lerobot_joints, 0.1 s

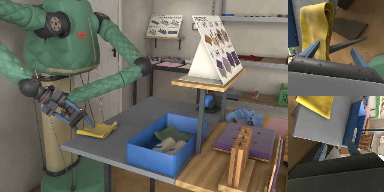R joints 10 110 -55 123 20 13 -38, 515 -566 958, 59 49 -64, 49 41 76, 60. L joints 64 -17 -120 100 -155 103 38, 410 -351 777, 71 0 -71, -71 0 -71, 101. Torso joints 762. Base. Camera 1311 -1423 1385, -44 85 -28, 88 47 2
{"right_j1.pos": 10.5, "right_j2.pos": 109.7, "right_j3.pos": -55.2, "right_j4.pos": 122.6, "right_j5.pos": 19.7, "right_j6.pos": 13.2, "right_j7.pos": -37.5, "right_grip.pos": 55, "left_j1.pos": 64.5, "left_j2.pos": -16.8, "left_j3.pos": -119.7, "left_j4.pos": 100.0, "left_j5.pos": -154.6, "left_j6.pos": 103.0, "left_j7.pos": 37.9, "left_grip.pos": 92, "t1.pos": 762.2, "forward.pos": 0.0, "left.pos": 0.0, "turn_left.pos": 0.0}

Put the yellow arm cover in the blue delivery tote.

{"right_j1.pos": 10.4, "right_j2.pos": 109.7, "right_j3.pos": -55.2, "right_j4.pos": 122.6, "right_j5.pos": 19.7, "right_j6.pos": 13.2, "right_j7.pos": -37.5, "right_grip.pos": 55, "left_j1.pos": 64.3, "left_j2.pos": -16.8, "left_j3.pos": -119.7, "left_j4.pos": 100.2, "left_j5.pos": -154.5, "left_j6.pos": 103.2, "left_j7.pos": 38.0, "left_grip.pos": 91, "t1.pos": 762.1, "forward.pos": 0.0, "left.pos": 0.0, "turn_left.pos": 0.0}
